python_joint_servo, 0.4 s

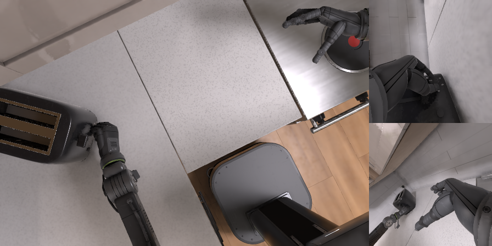R joints 25 43 -24 112 -86 45 -136, 498 -86 285, -19 95 -25, 98 18 -4, 81, tips 13 -10 103, 18 89 104, 3 90 105, -11 90 102, -24 88 86. L joints -2 42 -3 88 39 -20 -52, 553 446 42, 58 49 -65, -74 65 -17, 9, tips 13 -23 104, 13 -52 106, 5 -37 54, -8 -34 49, -18 -33 44. Torso joints 880. Camera 419 236 948, 5 -2 -100, -44 -90 0
right.servo_j([0.435, 0.758, -0.415, 1.954, -1.498, 0.777, -2.378])
right.gripper.move(0.081)
right.move_thumb(0.013, -0.010, 0.103)
right.move_index(0.018, 0.089, 0.104)
right.move_middle(0.003, 0.090, 0.105)
right.move_ring(-0.011, 0.090, 0.102)
right.move_little(-0.024, 0.088, 0.086)
left.servo_j([-0.029, 0.726, -0.048, 1.535, 0.676, -0.343, -0.901])
left.gripper.move(0.009)
left.move_thumb(0.013, -0.023, 0.104)
left.move_index(0.013, -0.052, 0.106)
left.move_middle(0.005, -0.037, 0.054)
left.move_ring(-0.008, -0.034, 0.049)
left.move_little(-0.018, -0.033, 0.044)
torso.move(0.880)

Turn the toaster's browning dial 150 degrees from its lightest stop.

right.servo_j([0.434, 0.759, -0.414, 1.955, -1.499, 0.776, -2.377])
left.servo_j([0.047, 0.588, -0.076, 1.603, 0.091, -0.693, -0.994])
left.gripper.move(0.000)
left.move_thumb(0.014, -0.037, 0.100)
left.move_index(0.016, -0.036, 0.099)
left.move_ring(-0.008, -0.035, 0.048)
left.move_little(-0.018, -0.034, 0.043)
